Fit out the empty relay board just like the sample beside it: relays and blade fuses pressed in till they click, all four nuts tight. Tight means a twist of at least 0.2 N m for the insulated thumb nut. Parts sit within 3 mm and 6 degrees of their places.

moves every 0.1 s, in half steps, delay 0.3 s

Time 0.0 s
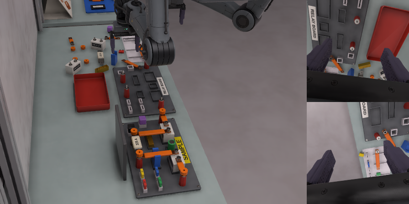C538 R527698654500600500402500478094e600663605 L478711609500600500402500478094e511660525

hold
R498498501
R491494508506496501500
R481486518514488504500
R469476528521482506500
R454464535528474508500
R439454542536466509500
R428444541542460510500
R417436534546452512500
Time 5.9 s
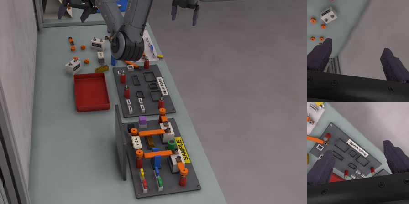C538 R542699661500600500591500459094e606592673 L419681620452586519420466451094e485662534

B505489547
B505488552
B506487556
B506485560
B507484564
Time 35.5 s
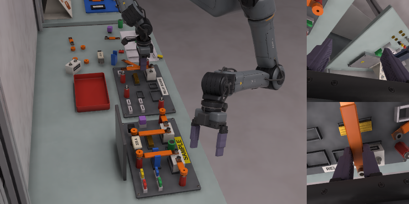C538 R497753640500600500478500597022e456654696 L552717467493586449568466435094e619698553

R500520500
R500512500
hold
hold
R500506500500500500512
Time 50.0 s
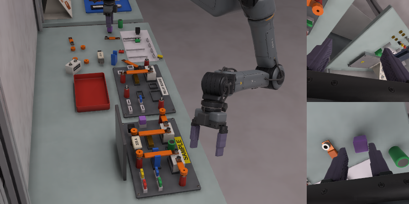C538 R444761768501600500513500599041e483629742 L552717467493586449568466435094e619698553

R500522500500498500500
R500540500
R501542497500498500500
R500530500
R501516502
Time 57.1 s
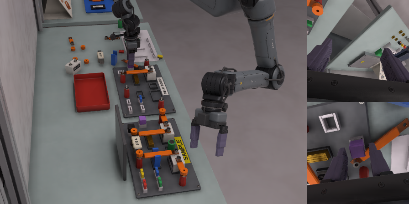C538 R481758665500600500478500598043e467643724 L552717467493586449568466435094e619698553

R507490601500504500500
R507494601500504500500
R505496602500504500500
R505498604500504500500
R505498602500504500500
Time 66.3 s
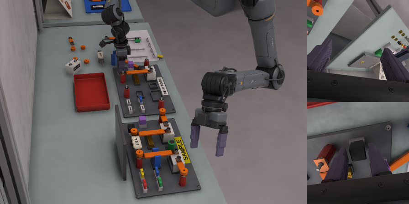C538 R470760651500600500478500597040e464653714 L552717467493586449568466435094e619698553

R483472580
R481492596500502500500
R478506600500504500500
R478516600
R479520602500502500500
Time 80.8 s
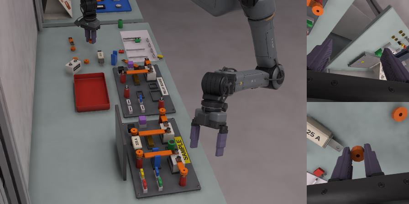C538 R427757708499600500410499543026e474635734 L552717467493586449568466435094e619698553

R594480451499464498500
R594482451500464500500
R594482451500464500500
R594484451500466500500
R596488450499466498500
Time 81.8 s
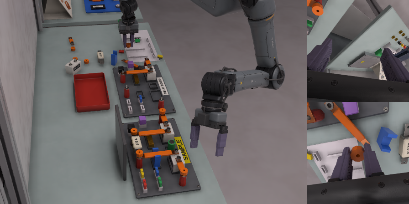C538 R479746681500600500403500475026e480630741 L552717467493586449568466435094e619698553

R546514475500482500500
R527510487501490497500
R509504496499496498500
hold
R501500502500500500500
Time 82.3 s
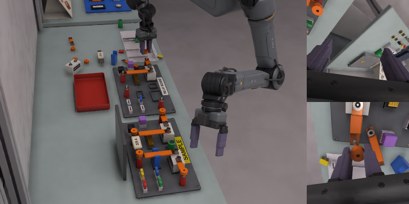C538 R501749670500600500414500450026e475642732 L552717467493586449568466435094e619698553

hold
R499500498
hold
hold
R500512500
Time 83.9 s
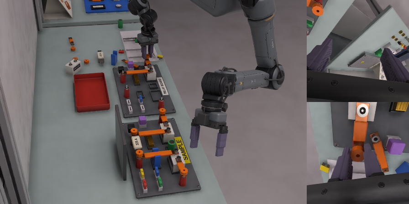C538 R501754669500600500408500460026e475645732 L552717467493586449568466435094e619698553

R500502500500602500500
R500502500500602500500
R500502500500604500500e501502497
R500502500500604500500
R500502500500604500500
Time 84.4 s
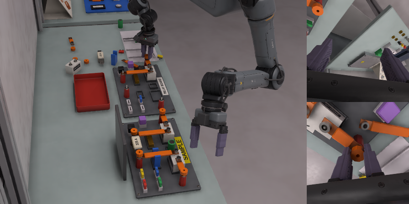C538 R501754669500600500415500553026e476646733 L552717467493586449568466435094e619698553

R500502500500604500500
R500502500500604500500
R500502500500604500500
R502502499500604500500
R502502499500602500500e499502498
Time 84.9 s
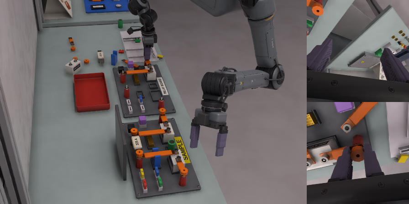C538 R501754669500600500496500600026e477646733 L552717467493586449568466435094e619698553

R501502497500602500500
R501502497500604500500
R501502497500604500500
R501502497500604500500
R499502498500604500500
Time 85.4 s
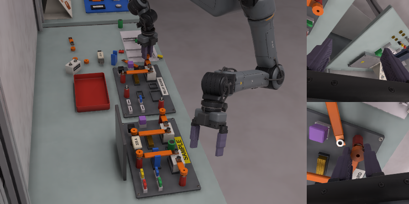C538 R501754670500600500580500560026e478647734 L552717467493586449568466435094e619698553

R499502498498604501500
R499502498498604501500
R499502498500604500500
R499502498500604500500e498502496
R499502498500604500500
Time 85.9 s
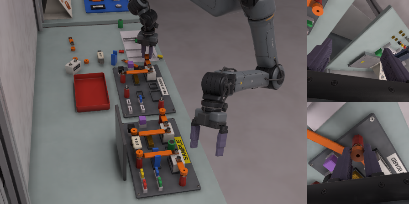C538 R501754670500600500594500467026e480647735 L552717467493586449568466435094e619698553

R499502498500602500500
R499502498500602500500
R499502498500596500500
R499502498500560500500
R499502498500522500500
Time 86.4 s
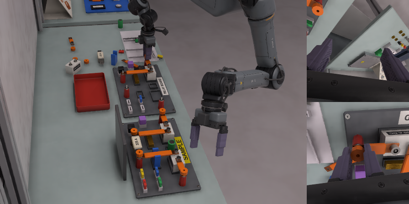C538 R502754669500600500516500401026e480648735 L552717467493586449568466435094e619698553

hold
hold
R499502498500500500510
R499502498500500500505
hold
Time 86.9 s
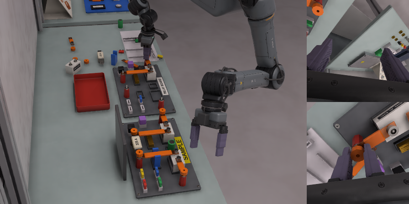C538 R502754669500600500479500402026e481648735 L552717467493586449568466435094e619698553

hold
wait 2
R501500502500492500500
R500500500500456500500
R500500500500418500500
R498498501500400500500
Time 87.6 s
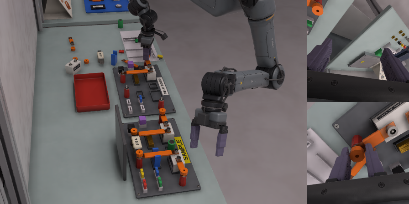C538 R501755669500600500479500402031e481649735 L552717467493586449568466435094e619698553

R498498501500398500500
R500500500500398500500
R502500499500398500500e491496495
R500500500500396500500
R498500501500396500500
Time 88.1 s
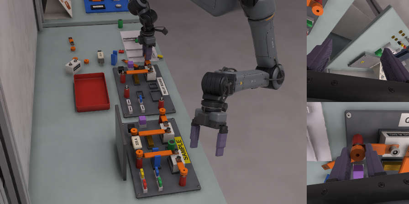C538 R501754669500600500549500413031e480648735 L552717467493586449568466435094e619698553

R501500502500398500500
R502500499500398500500
R500500500500396500500
R499500498500396500500
R500500500500398500500
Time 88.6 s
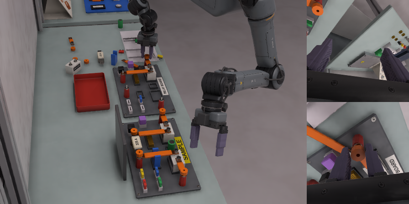C538 R501754669500600500600500492031e479647734 L552717467493586449568466435094e619698553

R500500500500398500500e491496495
R500500500500398500500
R500500500500398500500
R501500502500396500500
R500500500500396500500
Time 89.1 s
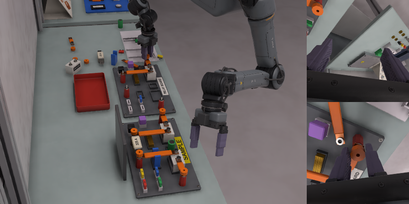C538 R501754669500600500562500579031e478647733 L552717467493586449568466435094e619698553

R499500498500398500500
R500500500500398500500
R501500502500398500500
R500500500500398500500
R499500498500396500500e490496496
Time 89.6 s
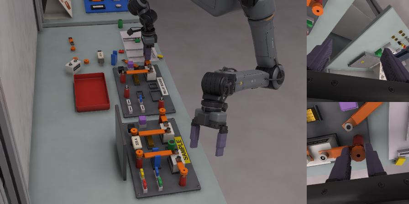C538 R501754669500600500469500595031e477647733 L552717467493586449568466435094e619698553

R500500500500396500500
R498500501500398500500
R501500502499398498500
R500500500499396498500
R500500500500404500500
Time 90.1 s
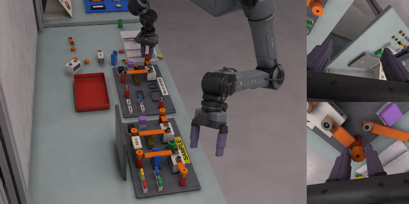C538 R501754669500600500402500518031e475646732 L552717467493586449568466435094e619698553

R500500500500442500500
R500500500500480500500
hold
hold
R500500500500500500470
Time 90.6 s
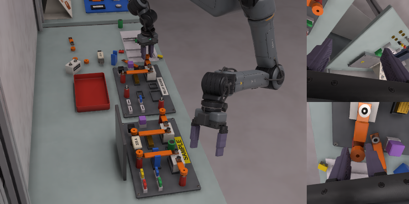C538 R501754669500600500416500446031e475645731 L552717467493586449568466435094e619698553

hold
hold
hold
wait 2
R499500498500508500500
R499500498500544500500
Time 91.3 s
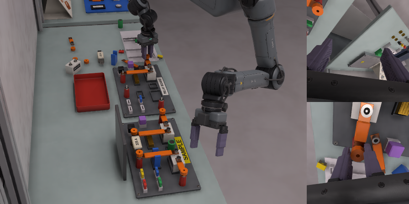C538 R501754669500600500416500445026e475645731 L552717467493586449568466435094e619698553

R499500498500582500500
R500500500500600500500
R500500500500602500500e500498500
R500500500500602500500
R500500500500604500500
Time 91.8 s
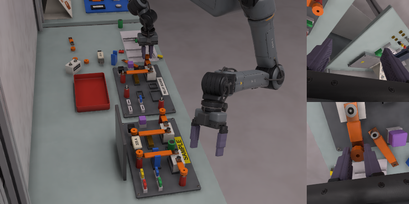C538 R501754669500600500401500484025e475646732 L552717467493586449568466435094e619698553

R500500500500604500500
R500500500500602500500
R500500500500602500500
R500500500500604500500
R500500500500604500500
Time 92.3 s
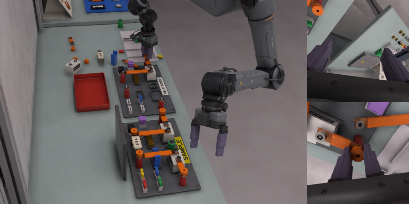C538 R501754669500600500432500573025e476646733 L552717467493586449568466435094e619698553

R499500498500602500500
R499500498500602500500e498502496
R499500498500604500500
R499500498500604500500
R499500498500604500500
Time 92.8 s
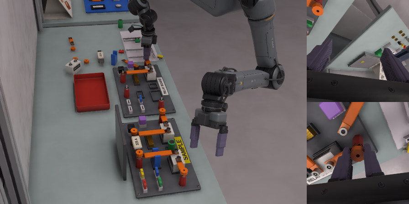C538 R501755669500600500523500597025e478646734 L552717467493586449568466435094e619698553

R499500498500602500500
R499500498500602500500
R499500498500604500500
R499500498500604500500
R499500498500602500500
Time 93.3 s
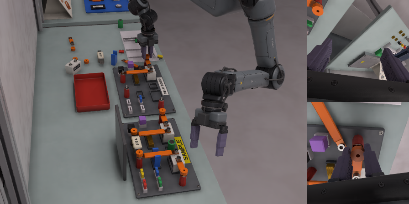C538 R501755669500600500594500535025e479647734 L552717467493586449568466435094e619698553

R499500498500602500500e499502498
R499500498500604500500
R499500498500604500500
R499500498500602500500
R499500498498602501500
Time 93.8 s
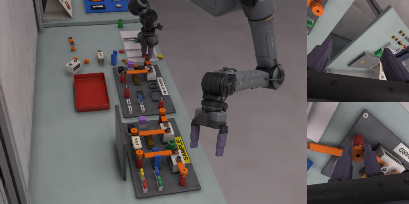C538 R501755669500600500581500441025e480648734 L552717467493586449568466435094e619698553

R499500498498604501500
R499500498500596500500
R499500498500560500500
hold
hold
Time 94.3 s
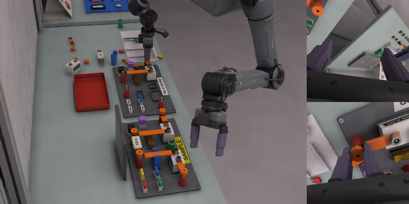C538 R501755669500600501489501401025e481649735 L552717467493586449568466435094e619698553

hold
R499500498498500501510
R499500498498500501505
hold
hold
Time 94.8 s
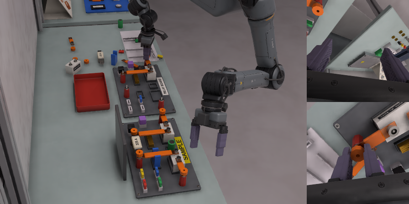C538 R501755669500600500480500402025e481649735 L552717467493586449568466435094e619698553

R499500498500500500500
hold
R500500500500476500500
R501500502500434500500e492494497
R501500502500408500500
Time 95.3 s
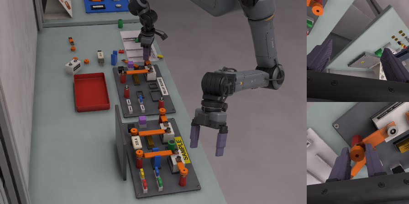C538 R501755669500600500479500402030e481649735 L552717467493586449568466435094e619698553

R498500501500400500500
R500500500500396500500
R500500500500396500500
R500500500500398500500
R500500500500396500500
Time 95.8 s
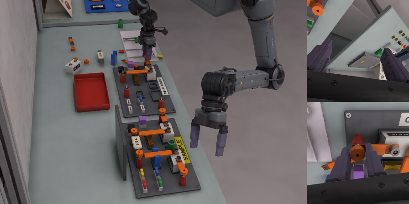C538 R501755669500600500557500418030e480648735 L552717467493586449568466435094e619698553

R502500499500396500500
R502500499500398500500
R500500500500398500500e491496493
R500500500500398500500
R498500501500398500500
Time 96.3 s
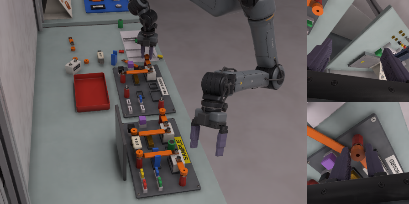C538 R501755669500600500600500492030e480648735 L552717467493586449568466435094e619698553

R501500502500398500500
R500500500501396502500
R499500498501396502500
R499500498500398500500
R500500500500398500500
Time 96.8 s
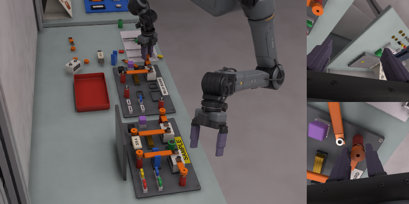C538 R501755669500600500554500584030e478647733 L552717467493586449568466435094e619698553

R501500502500398500500
R500500500500396500500e491494495
R500500500500396500500
R500500500500398500500
R501500502500398500500
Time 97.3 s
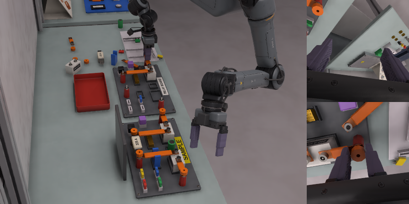C538 R501755669500600500469500595030e477647733 L552717467493586449568466435094e619698553

R500498500500398500500
R500498500500396500500
R500500500500396500500
R500500500500398500500
R500500500500398500500
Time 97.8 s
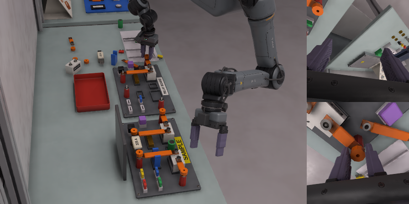C538 R501754669500600500404500527030e476646732 L552717467493586449568466435094e619698553

R500500500500420500500
R500500500500462500500
hold
hold
R500500500500500500470
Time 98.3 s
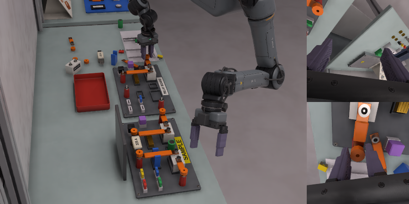C538 R501755669500600500416500445030e475645732 L552717467493586449568466435094e619698553

hold
hold
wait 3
R500500500500508500500
R500500500500544500500e494498496
R500500500500582500500
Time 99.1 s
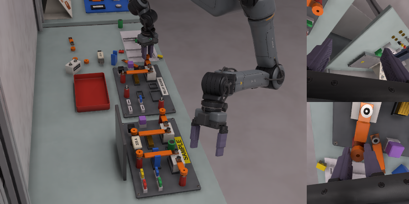C538 R501755669500600500416500445025e475645732 L552717467493586449568466435094e619698553

R500500500500600500500
R500500500500604500500
R500500500500604500500
R500500500500602500500
R500500500500602500500
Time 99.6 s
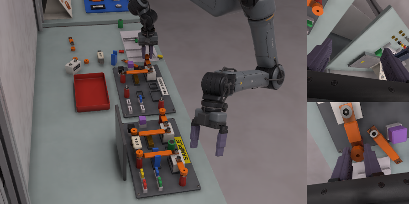C538 R501755669500600500400500494025e475645732 L552717467493586449568466435094e619698553

R500500500500604500500
R500500500500604500500
R500500500500604500500
R500500500500604500500
R502500499500602500500e500500500
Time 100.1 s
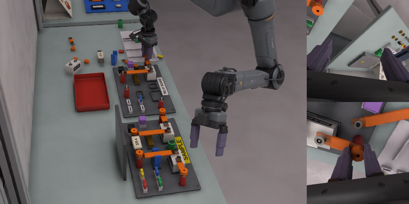C538 R501755669500600500440500580025e477646733 L552717467493586449568466435094e619698553

R501500497500602500500
R501500497500604500500
R501500497500604500500
R501500497500604500500
R501500497500604500500
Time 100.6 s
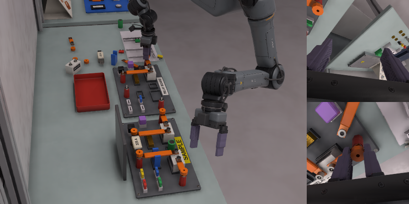C538 R501755669500600500533500594025e477647733 L552717467493586449568466435094e619698553

R501500497500602500500
R499500498498602501500
R499500498498604501500e500498500
R499500498500604500500
R499500498500604500500
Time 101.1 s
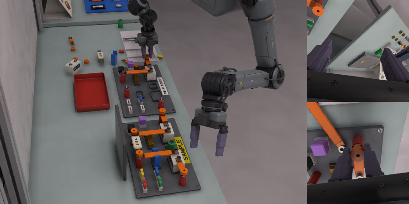C538 R501755670500600500597500524025e479648734 L552717467493586449568466435094e619698553

R499500498500604500500
R499500498500604500500
R499500498500604500500
R499500498500602500500
R499500498500602500500
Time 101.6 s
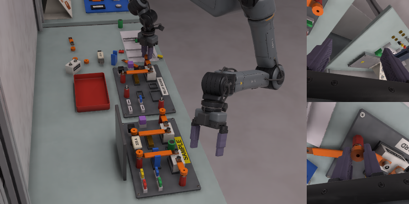C538 R501755669500600500574500432025e480648735 L552717467493586449568466435094e619698553

R499500498500596500500
R499500498500560500500
R499500498500522500500
hold
hold
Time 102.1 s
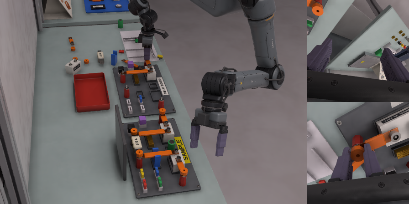C538 R502755669500600500487500401025e481648736 L552717467493586449568466435094e619698553

R499500498500498500510
R499500498500498500505
hold
hold
R500500500500492500500
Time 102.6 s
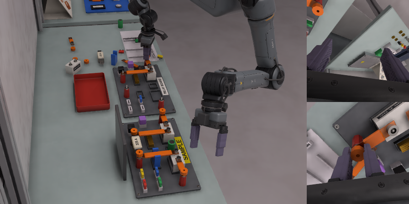C538 R502755669500600500478500402025e481649736 L552717467493586449568466435094e619698553

R499500503500456500500
R499500503502418499500e491498493
R500500500502402499500
R499500498500398500500
R501502502500396500500
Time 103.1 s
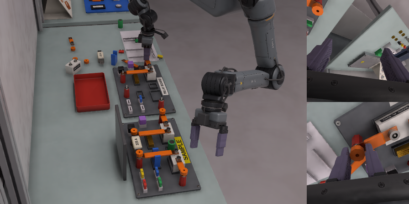C538 R501755669500600500501500400030e481648736 L552717467493586449568466435094e619698553

R501500502500396500500
R500500500500398500500
R500500500500398500500
R500500500500398500500
R500500500500398500500e490494496
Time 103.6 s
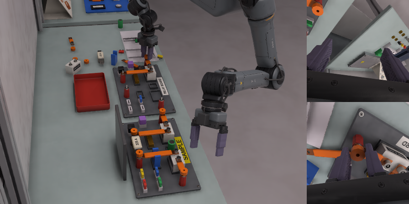C538 R501755669500600500583500445030e480648735 L552717467493586449568466435094e619698553

R500500500500398500500
R500500500500396500500
R502500499500396500500
R500500500500398500500
R500500500500398500500
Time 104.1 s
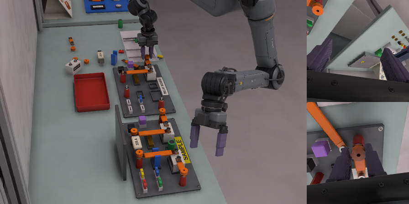C538 R501755669500600500592500538030e478647734 L552717467493586449568466435094e619698553

R500500500500398500500
R500500500500396500500
R500500500500396500500
R500500500500398500500
R500500500500398500500e490494496
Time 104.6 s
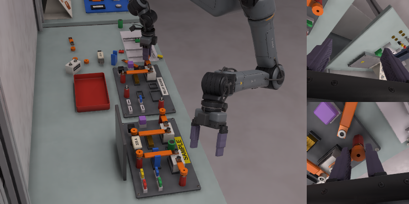C538 R501755669500600500520500598030e478647733 L552717467493586449568466435094e619698553

R500500500500398500500
R498500501500396500500
R501500502500396500500
R500500500500398500500
R500500500500398500500
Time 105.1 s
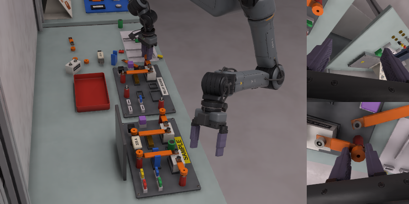C538 R501755669500600500429500571030e476646732 L552717467493586449568466435094e619698553

R500500500500398500500
R500500500500398500500
R500500500500404500500
R500500500499440498500
R500500500500480500500
